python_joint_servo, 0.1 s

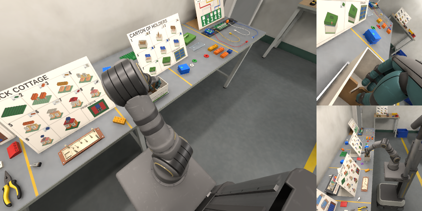R joints -17 30 -38 113 -39 37 109, 433 -224 865, 3 -8 -100, -5 -100 8, 14, tips 12 26 105, 18 53 105, 3 53 105. Torso joints 506. Base. Head -40 55. Camera -5 112 1467, 44 -37 -82, -64 -77 0
arm.servo_j([-0.296, 0.525, -0.658, 1.971, -0.672, 0.650, 1.897])
arm.gripper.move(0.014)
arm.move_thumb(0.012, 0.026, 0.105)
arm.move_index(0.018, 0.053, 0.105)
arm.move_middle(0.003, 0.053, 0.105)
torso.move(0.506)
base.move(0.000, 0.000, 0.000)
head.move(-0.698, 0.958)

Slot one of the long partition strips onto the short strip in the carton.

arm.servo_j([-0.298, 0.519, -0.659, 1.972, -0.673, 0.655, 1.895])
arm.move_thumb(0.012, 0.025, 0.105)
